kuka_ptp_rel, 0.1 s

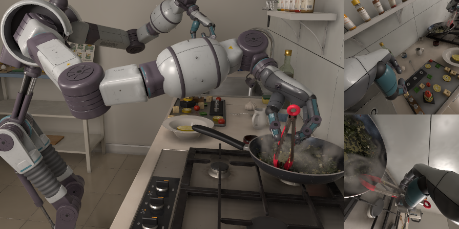R joints 77 64 -40 78 18 -86 12, 734 -807 193, -32 -63 -71, 89 -45 1, 23, tips 22 33 153, 29 76 154, 6 75 153. L joints 92 40 -46 102 76 -84 21, 739 102 295, -9 -14 -99, -82 57 -1, 7, tips 24 -38 133, 26 -78 135, 9 -54 93. Torso joints 490. Base. Camera 356 -1470 480, 14 94 -32, 99 -15 0

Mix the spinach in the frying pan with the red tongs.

R: PTP_REL {A1 0.58, A2 -1.01, A3 0.17, A4 -1.37, A5 0.11, A6 0.33, A7 -0.32}
R: GRIP(7.6)
L: PTP_REL {A1 0.03, A2 0.02, A3 0.01, A4 0.16, A5 -0.02, A6 -0.04, A7 0.13}
L: GRIP(7.4)
